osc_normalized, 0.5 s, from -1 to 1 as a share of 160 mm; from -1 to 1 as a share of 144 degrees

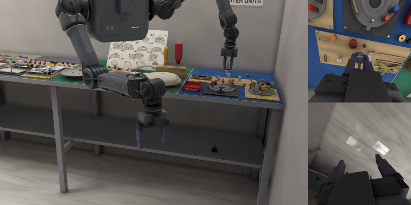R 587 -120 -3, 0 0 -100, 0 -100 0, 94. L 110 682 98, 0 0 -100, -71 -70 0, 26. Base. Camera 1499 -656 531, -81 48 -34, 50 86 2

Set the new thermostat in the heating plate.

[0.000, 0.000, 0.000, 0.000, 0.000, 0.000, -1.00, 0.514, -0.635, -0.033, 0.000, 0.000, 0.000, 0.62, 0.000, 0.000, 0.000]
